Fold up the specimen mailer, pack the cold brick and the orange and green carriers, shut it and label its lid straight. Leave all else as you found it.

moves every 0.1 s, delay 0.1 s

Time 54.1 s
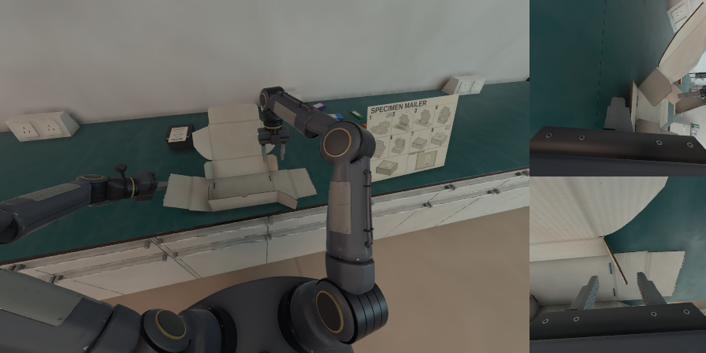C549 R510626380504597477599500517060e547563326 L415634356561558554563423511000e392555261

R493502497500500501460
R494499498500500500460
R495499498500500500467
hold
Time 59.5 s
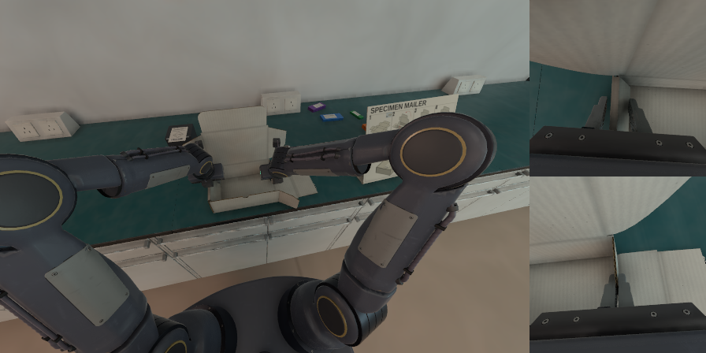C549 R508636369490584553598500518002e559540294 L449636361492590542598500518034e429541275

hold
hold
hold
L499501499
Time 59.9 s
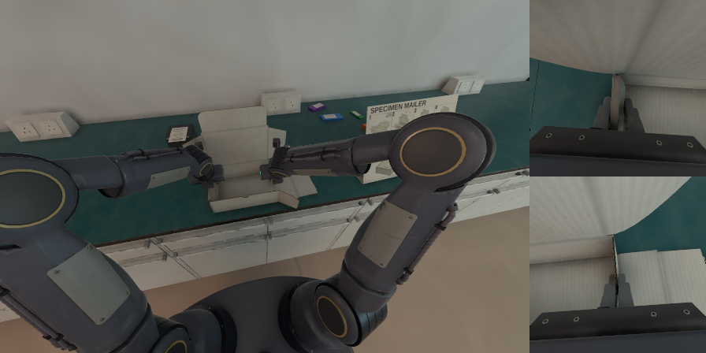C549 R508636369490584553598500518002e559540295 L449637362494590542598498518019e429541276

L499501499499500502491
L499501499499500502491
L499501499500501501491
L500501499500501501492
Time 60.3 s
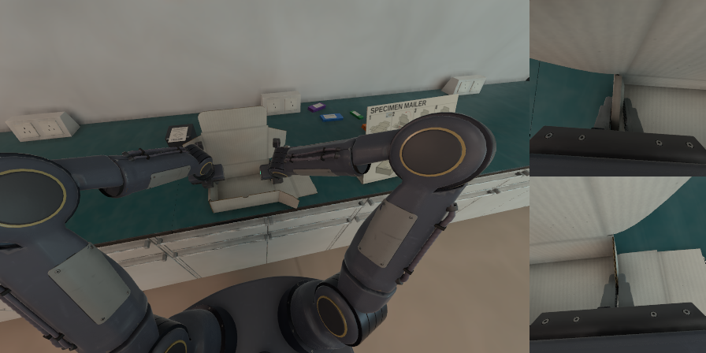C549 R508636369490584553598500518002e559540295 L449637362493591542598499519016e429541276

L500501499500501502492
L500501499500500502493
L500501499500500501493
L502501499500501501495
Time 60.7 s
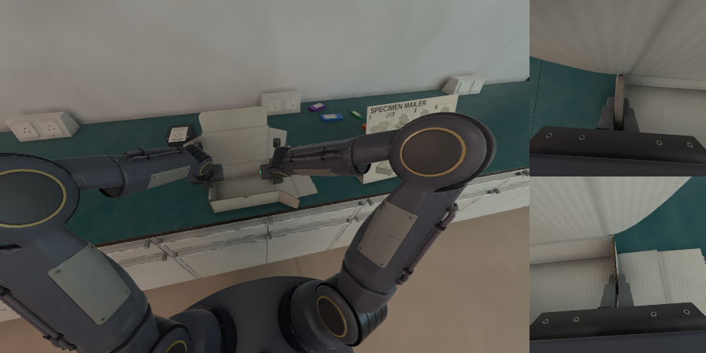C549 R508636369490584553598500518002e559540295 L449637362492591542598500519009e429541276

L502501499500501500495
hold
hold
L502506499500501500508
L502511499
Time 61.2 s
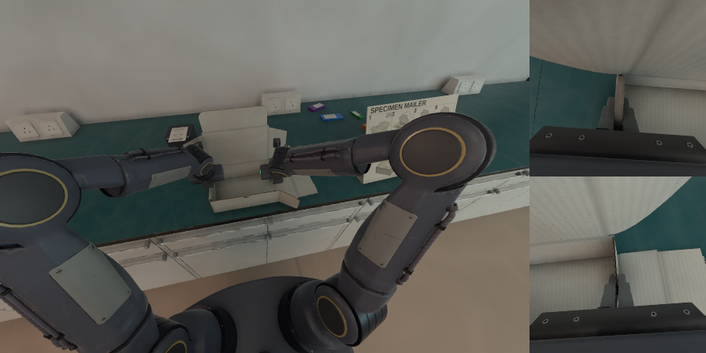C549 R508636369491584553598500518002e559540295 L449637362492591541598500519009e430541276

L502516499
L502521499
L501516499
L501516499
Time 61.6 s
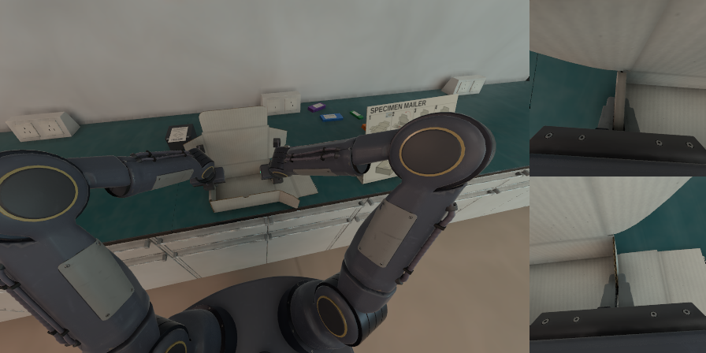C549 R508636370491584553598500517002e559540295 L449641362491591541598501519010e430542278

L501518499
L501519500
hold
hold
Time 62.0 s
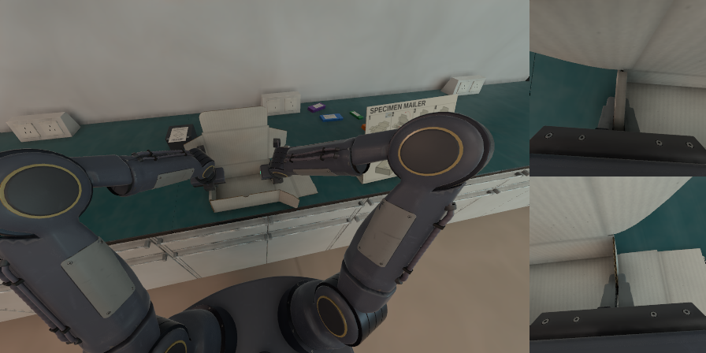C549 R508636370491584554598500517002e559540296 L449641362492591540598501519010e430542280

hold
R500500500500500500500
hold
hold
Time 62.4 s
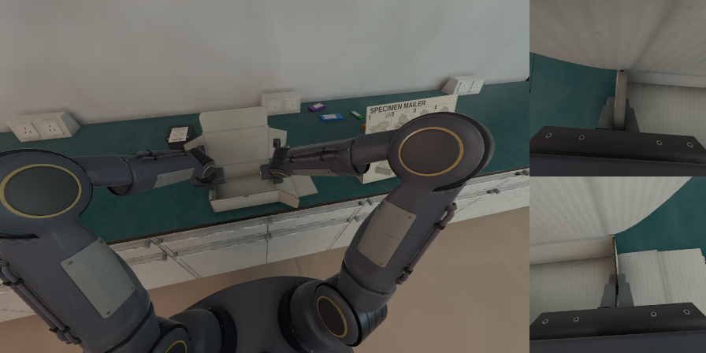C549 R508636370491584554598500517002e559540295 L449641362492592539598500519010e430543280

hold
L500508501503502500490
R499500500500500500527 L500500501
L501499501
R500500500 L501499501
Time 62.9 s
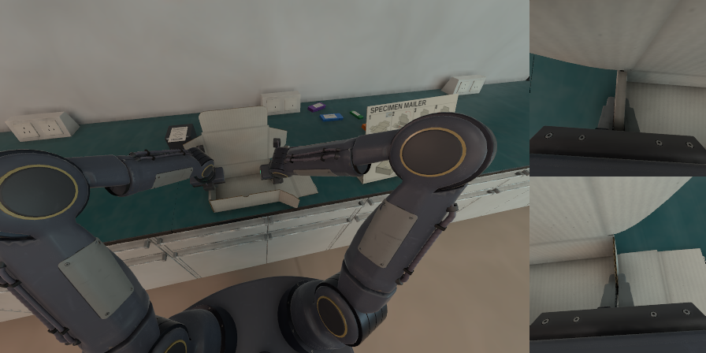C549 R508635369491584554598500517002e559540294 L449641361492592539598500519010e430542279

hold
hold
hold
R499498499500500500537
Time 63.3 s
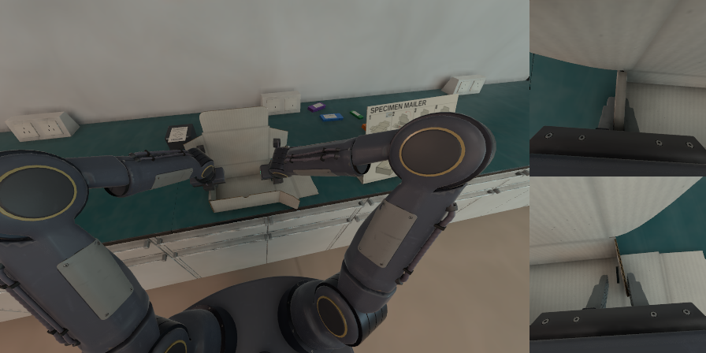C549 R508636369491584554598500517029e559540294 L449641361493591540598500518009e430542278

R495495499 L500500500502500500500
R490493498
R484494496
R480497495500500501492
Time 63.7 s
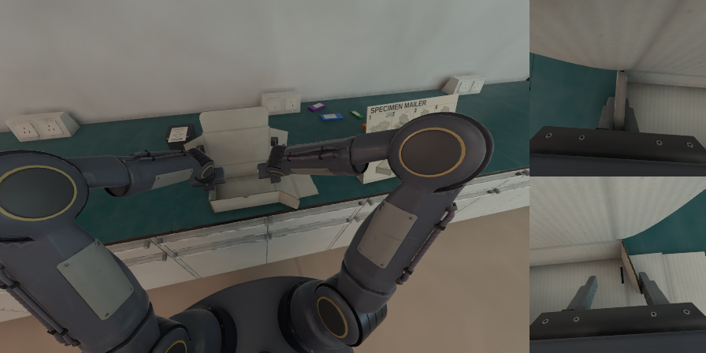C549 R505634369491584554598500517066e559540294 L449641361493591540598500518009e430542278

R482498496498500504500
R487498498496499507500
R490497498495499508500
R490496498495499509487
